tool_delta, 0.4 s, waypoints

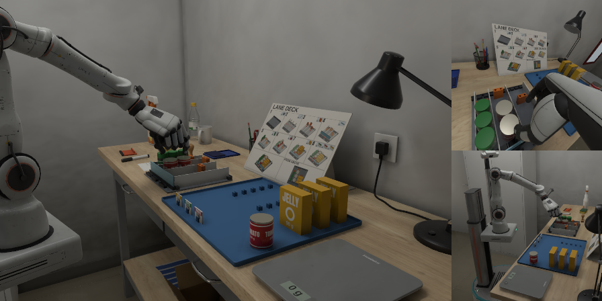R -198 300 1282, 12 93 35, 96 -3 -26, 43, tips 22 22 176, 21 111 178, 8 62 105, -14 58 91, -31 56 81. Base. Camera 423, 0 23 97, 100 2 0

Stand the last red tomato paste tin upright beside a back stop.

R396611451506486445501t500500500i500500500m500500501r500499502l501499504 B500500500
